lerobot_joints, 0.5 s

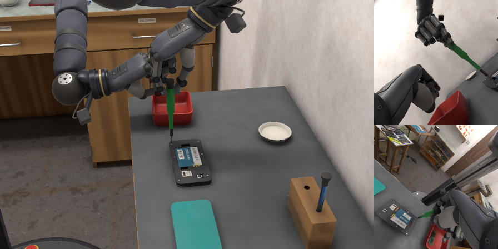R joints 71 11 -99 72 105 -98 -137, 420 -48 1022, -4 5 -100, -95 -32 3, 1, tips 16 37 124, 16 61 125, 7 45 63, -10 43 56, -22 42 51. L joints 12 17 -85 83 -82 -94 104, 409 65 961, 83 26 -49, -51 2 -86, 0, tips 21 -44 81, 17 -48 124, 6 -44 74, -10 -40 66, -23 -38 60. Torso joints 920. Base. Camera 509 -868 1489, -6 83 -56, 100 7 -1
{"right_j1.pos": 71.4, "right_j2.pos": 10.9, "right_j3.pos": -99.4, "right_j4.pos": 71.9, "right_j5.pos": 105.2, "right_j6.pos": -98.0, "right_j7.pos": -137.3, "right_grip.pos": 1, "right_thumb_x.pos": 16.3, "right_thumb_y.pos": 36.8, "right_thumb_z.pos": 124.0, "right_index_x.pos": 16.2, "right_index_y.pos": 61.3, "right_index_z.pos": 124.6, "right_middle_x.pos": 6.7, "right_middle_y.pos": 44.7, "right_middle_z.pos": 63.1, "right_ring_x.pos": -9.8, "right_ring_y.pos": 43.1, "right_ring_z.pos": 56.1, "right_little_x.pos": -21.8, "right_little_y.pos": 41.5, "right_little_z.pos": 50.9, "left_j1.pos": 11.5, "left_j2.pos": 17.4, "left_j3.pos": -85.1, "left_j4.pos": 83.2, "left_j5.pos": -82.2, "left_j6.pos": -93.6, "left_j7.pos": 103.8, "left_grip.pos": 0, "left_thumb_x.pos": 21.1, "left_thumb_y.pos": -44.0, "left_thumb_z.pos": 80.6, "left_index_x.pos": 17.2, "left_index_y.pos": -47.9, "left_index_z.pos": 124.4, "left_middle_x.pos": 6.1, "left_middle_y.pos": -43.7, "left_middle_z.pos": 74.1, "left_ring_x.pos": -10.2, "left_ring_y.pos": -40.4, "left_ring_z.pos": 66.4, "left_little_x.pos": -22.6, "left_little_y.pos": -38.3, "left_little_z.pos": 60.1, "t1.pos": 920.5, "forward.pos": 0.0, "left.pos": 0.0, "turn_left.pos": 0.0}

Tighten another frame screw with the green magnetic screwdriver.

{"right_j1.pos": 71.4, "right_j2.pos": 10.8, "right_j3.pos": -99.4, "right_j4.pos": 71.8, "right_j5.pos": 105.2, "right_j6.pos": -98.1, "right_j7.pos": -137.4, "right_grip.pos": 0, "right_thumb_x.pos": 17.3, "right_thumb_y.pos": 54.8, "right_thumb_z.pos": 117.0, "right_index_x.pos": 18.5, "right_index_y.pos": 43.9, "right_index_z.pos": 118.6, "right_middle_x.pos": 6.7, "right_middle_y.pos": 44.8, "right_middle_z.pos": 63.1, "right_ring_x.pos": -10.0, "right_ring_y.pos": 42.4, "right_ring_z.pos": 55.7, "right_little_x.pos": -21.2, "right_little_y.pos": 40.8, "right_little_z.pos": 51.5, "left_j1.pos": 11.5, "left_j2.pos": 17.4, "left_j3.pos": -85.1, "left_j4.pos": 83.1, "left_j5.pos": -82.2, "left_j6.pos": -93.6, "left_j7.pos": 103.8, "left_grip.pos": 0, "left_thumb_x.pos": 21.1, "left_thumb_y.pos": -43.9, "left_thumb_z.pos": 80.6, "left_index_x.pos": 16.8, "left_index_y.pos": -47.8, "left_index_z.pos": 125.0, "left_middle_x.pos": 5.9, "left_middle_y.pos": -43.9, "left_middle_z.pos": 74.8, "left_ring_x.pos": -9.9, "left_ring_y.pos": -40.3, "left_ring_z.pos": 66.1, "left_little_x.pos": -22.6, "left_little_y.pos": -38.4, "left_little_z.pos": 60.0, "t1.pos": 920.5, "forward.pos": 0.2, "left.pos": -0.1, "turn_left.pos": 0.0}
